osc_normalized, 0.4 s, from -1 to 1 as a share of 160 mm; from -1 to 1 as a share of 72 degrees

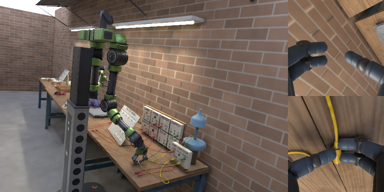R 247 -441 2, 2 17 -99, -99 16 0, 2, tips 0 -8 125, 12 11 130, -12 11 130. L 360 504 420, 75 -1 -66, -48 69 -55, 24, tips 0 21 130, 12 -20 131, -12 -20 131. Base. Camera -603 -1693 808, 54 82 -19, 84 -52 13

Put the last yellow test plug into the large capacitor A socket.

[0.115, 0.069, 0.142, -0.067, -0.006, 0.211, 1.00, 0.000, 0.000, 0.000, 0.000, 0.000, 0.000, 0.000, 0.000, 0.000, 0.001, -0.002, 0.001, 0.000, 0.000, 0.000, 0.62, 0.000, 0.000, 0.000, 0.000, 0.000, 0.000, 0.000, 0.000, 0.000, 0.000, 0.000, 0.000]
